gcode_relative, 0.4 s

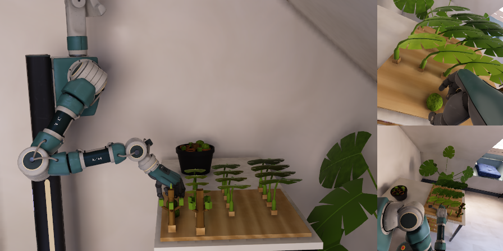R 291 -327 45, 11 21 -97, 87 -49 -1, 32, tips 15 14 124, 15 79 125, 6 44 74, -9 40 66, -22 39 59. Base. Camera -196 -1810 594, 35 92 -19, 93 -36 -2

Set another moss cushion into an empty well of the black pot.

G91 G1 X1.1 Y2.6 Z-8.2 A0.0 B0.0 C0.0 S31.1
M100 (thumb) -0.1 1.8 0.0
M100 (index) 0.0 -1.5 0.0
